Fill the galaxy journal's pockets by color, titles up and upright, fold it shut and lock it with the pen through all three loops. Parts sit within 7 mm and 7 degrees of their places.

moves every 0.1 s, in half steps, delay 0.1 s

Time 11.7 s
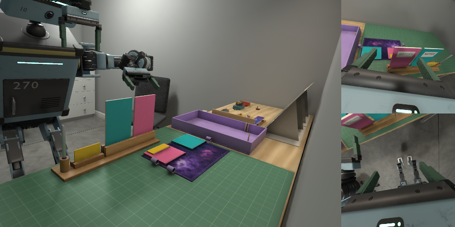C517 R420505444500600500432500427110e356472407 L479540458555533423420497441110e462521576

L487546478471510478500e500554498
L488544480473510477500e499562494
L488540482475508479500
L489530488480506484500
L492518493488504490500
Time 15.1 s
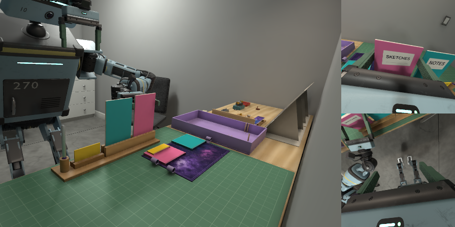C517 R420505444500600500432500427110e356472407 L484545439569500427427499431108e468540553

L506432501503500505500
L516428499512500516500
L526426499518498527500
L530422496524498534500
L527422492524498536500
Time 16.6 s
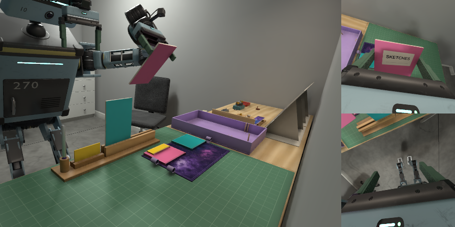C517 R420505444500600500432500427110e356472407 L495503433555561442436486424108e470507531

hold
B505500500
B515501500
B528503500
B540505500
B550506501
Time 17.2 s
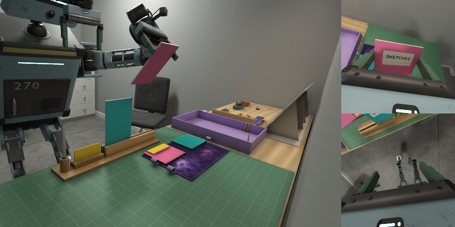C517 R426505439501600500432500427110e364472400 L501503428555561442436486424108e479507525

B558506501
B561506500
B562507500
B561507500
B555506501
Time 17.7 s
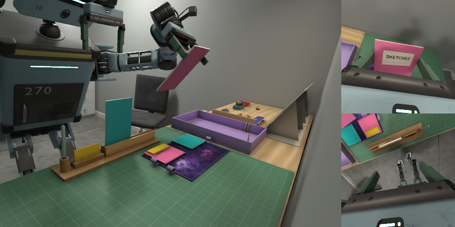C517 R452505419500600500432500427110e391472380 L527503408555561443436486424108e505507505

B547505501
B537504500
B525503500
B512501500
hold
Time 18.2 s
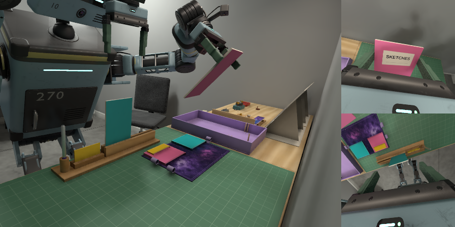C517 R469506407500600500432500427110e404472370 L544504396555561443436486424108e518507495

hold
hold
L502502500
hold
hold
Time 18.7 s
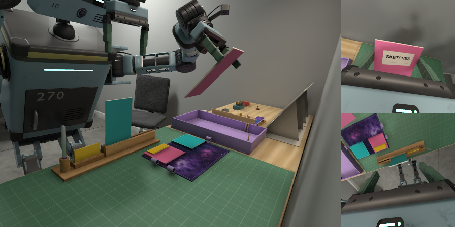C517 R469505407500600500432500427110e405472370 L544503396555561443436486424108e519507495

hold
hold
hold
L503524497503500505500
L507552496506500511500
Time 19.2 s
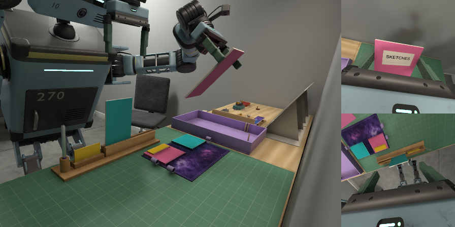C517 R469505407500600500432500427110e405472370 L544505396554562443437486424108e519507495

L511586494512498518500
L514610491515498523500
L516622490518498527500e502538481
L517622492518498529500e500534482
L514624491518498529500e499534474
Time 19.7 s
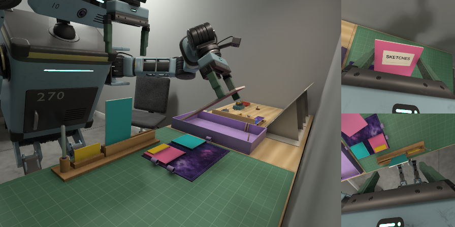C517 R469505407500600500432500427110e405472370 L548531394541578453441483421108e520515492

L514622491518498529500e495538468
L515626493518498529500e494542460
L515622493518496527500e490540455
L513620493516496525500e488540453
L510610492513498522500e485536456
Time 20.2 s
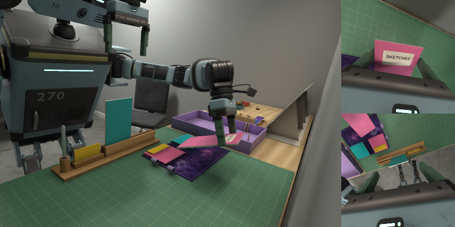C517 R469505407500600500432500427110e405472370 L552567391516594469448482417108e517528480

L507588494509498514500
L505558497506498509500
L504526499503500503500
hold
hold
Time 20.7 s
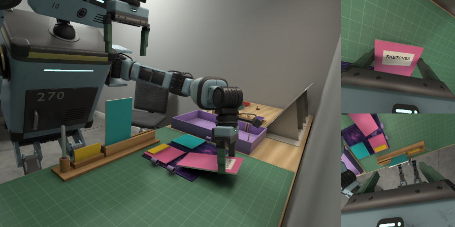C517 R469505407500600500432500427110e405472370 L553582390509596474450482416108e515533474

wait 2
L492510500503500503500
L485520499504500509500
L484524499504500509500
L484520501504500507500
L483514508501500506500
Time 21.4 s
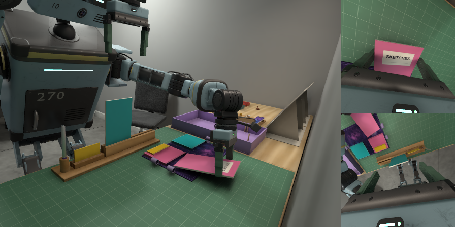C517 R469505407500600500432500427110e405472370 L550585390504597476451481415108e514534472

L482506512
L486500513500504500500
L485500507500510500500
L478502494500518502500
L470502486500522502500
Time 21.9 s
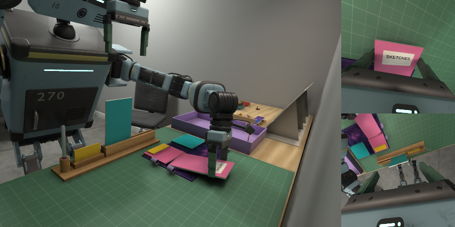C517 R469505407500600500432500427110e405472370 L546587392501597476447481418108e515536476

L475500489502516500500
L485500497500506500510
L494498501500502500500
hold
L502486502
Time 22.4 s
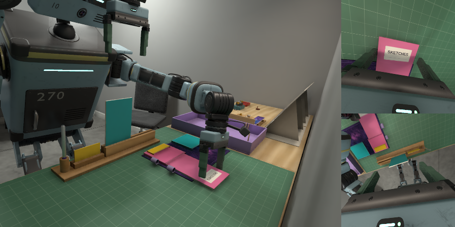C517 R469505407500600500432500427110e405472370 L542587390499597477439481423110e515536475

L506478501502500498460
L520484490504498489460
L535500474506496480462
L549506461509494476500
L551510459509494474500
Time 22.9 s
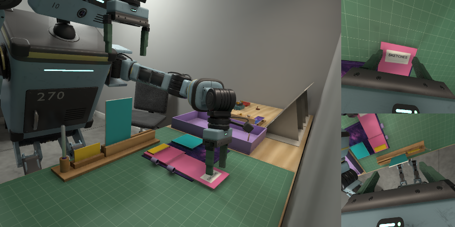C517 R469505407500600500432500427110e405472370 L547584387509598480439490422066e512533467

L533518473506496480500
L512524491502498489500e493500485
L492520510e510504516
L476508521
L460504531
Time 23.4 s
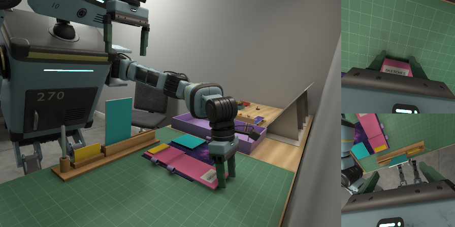C517 R469505407500600500432500427110e405472370 L552589383521597484440500420064e510533462

L449502537
L446502542500500502500
L448502542
L454502534
L465500526
